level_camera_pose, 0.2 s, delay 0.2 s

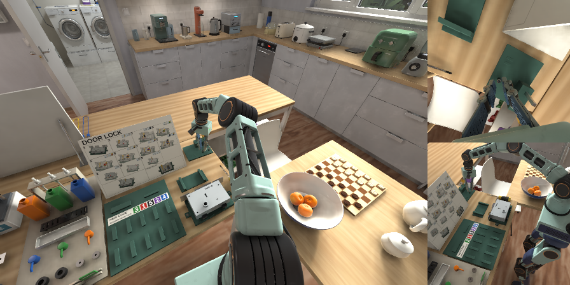R -66 715 716, -1 100 -1, -93 -1 37, 18. Base. Camera 771, 0 69 73, 100 0 0
R484679429499600499407499537018 B500500500

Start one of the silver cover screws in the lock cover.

R483682429499600499407499537018
